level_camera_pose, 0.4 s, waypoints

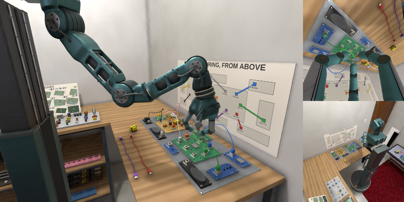R 160 278 552, -7 89 44, -55 -40 73, 28, tips 0 -22 152, 19 11 152, -20 11 152. Base. Camera 1294, -1 28 96, 100 5 0
R540570388493589544445460573028t500500500i500500500m500500500 B500500500

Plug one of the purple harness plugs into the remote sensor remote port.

R539569389493590544446460574029i500501500 B474500514
